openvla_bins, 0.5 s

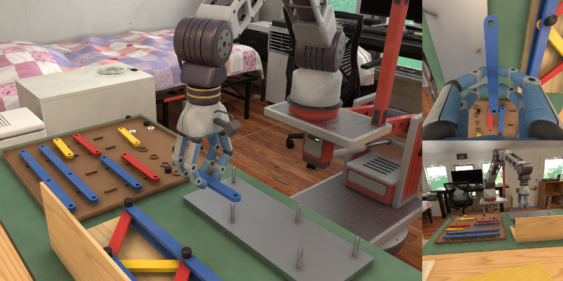R -15 65 802, -1 91 42, -76 26 -59, 15, tips 18 -15 146, 18 16 146, -18 16 146, -18 -15 147. Base. Camera 508, 1 -91 -42

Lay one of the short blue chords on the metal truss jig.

197 157 91 129 134 129 1 128 128 128 128 128 128 128 128 128 128 128 128 128 128 128
